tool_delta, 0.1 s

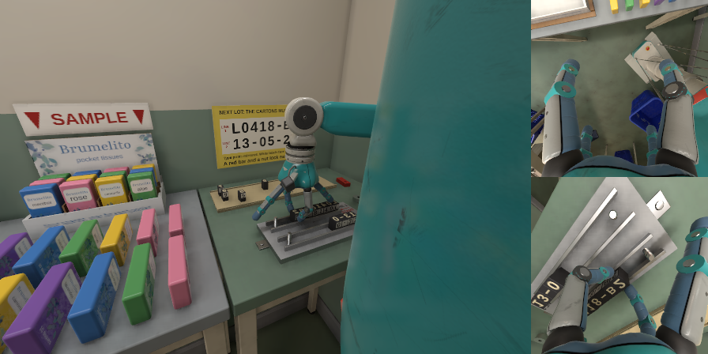R 70 247 397, 0 100 0, -41 0 91, 25, tips 0 -20 122, 98 0 107, 0 19 122, -98 0 107. L -351 -60 -95, 0 100 0, 50 0 86, 126, tips 0 73 123, 73 0 123, 0 -73 123, -73 0 123. Base. Head -60 22. Camera 285, 0 37 93, 100 0 0

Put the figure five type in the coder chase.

R500501490500500500504t500498501i498500502m500503501r501500501 L500500500500500500500 B500500500
